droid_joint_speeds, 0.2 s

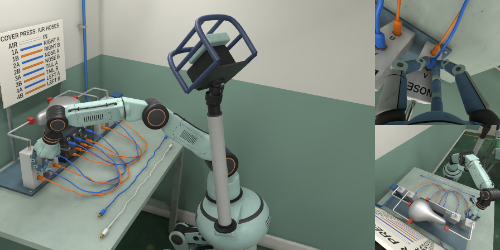R joints -36 37 49 -20 66 -53, 609 350 111, 35 1 -93, -3 100 0, 7, tips 0 -25 145, 3 0 145, -7 1 147. Torso joints 84. Base. Camera -206 1296 919, 23 -87 -44, -95 -30 10

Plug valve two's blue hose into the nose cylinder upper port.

[-0.01, -0.02, 0.03, -0.01, -0.01, 0.01, 0.86, 0.000, -0.056, 0.003, 0.048, 0.028, 0.030, -0.048, 0.028, 0.030, 0.000, 0.002, 0.000, 0.00]
